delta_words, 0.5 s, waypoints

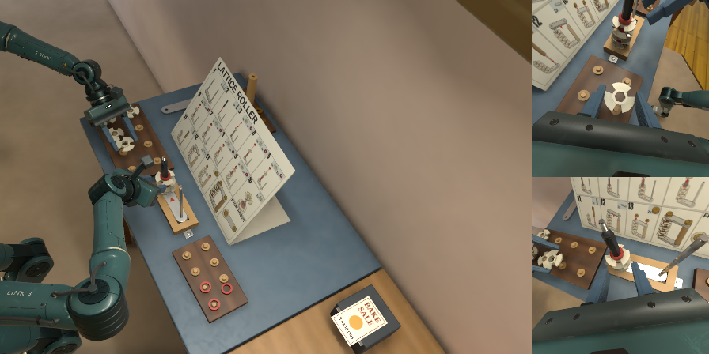R -151 1024 688, 35 70 62, 87 0 -50, 39. L -256 1054 843, 48 71 -52, -74 0 -68, 51. Base. Camera 1131, 11 81 58, 99 -13 0

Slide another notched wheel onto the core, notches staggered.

R right 94 down 19 near 160 cw 10 L right 87 up 96 near 77 ccw 33 close 10 B500500500
